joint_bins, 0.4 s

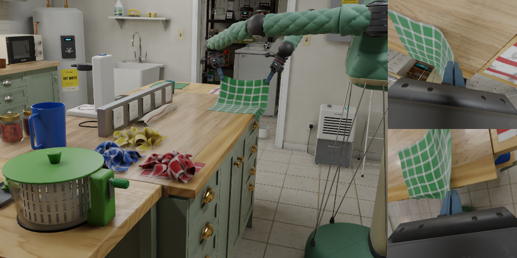R joints 95 59 -121 138 44 -58 96, 584 -201 1047, 42 18 -89, -1 -98 -21, 2. L joints 87 -11 -111 41 115 -99 -129, 857 -205 1047, -42 19 -89, -2 -98 -21, 2. Torso joints 858. Base. Camera 303 2047 1400, 29 -91 -28, -95 -31 2

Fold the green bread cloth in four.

132 95 133 128 137 93 146 0 134 160 137 169 133 147 130 0 127 128 128 128
